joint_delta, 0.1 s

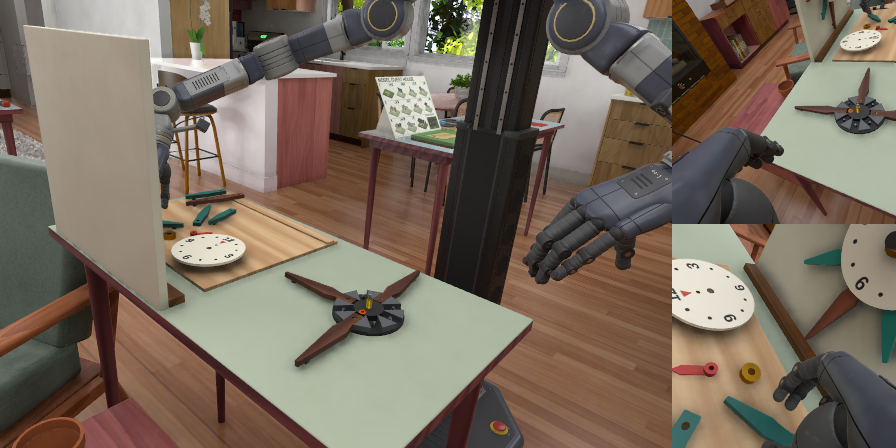R joints 66 68 -100 42 123 -55 -75, 523 -461 835, -4 6 -100, 81 58 0, 37, tips 15 21 124, 24 73 125, 6 73 126, -10 41 66, -22 39 60. L joints 85 59 -71 85 93 -86 -41, 420 369 985, -16 -20 -97, -77 64 0, 96, tips 15 12 123, 21 -106 124, 4 -106 125, -13 -107 122, -28 -104 102. Torso joints 644. Base. Camera 1006 496 1217, -70 -62 -37, -68 73 6

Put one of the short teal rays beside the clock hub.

R495489502489493510495501t500500500i500500500m500500500r500500500l501500499 L501500500501500500500500 B500500500
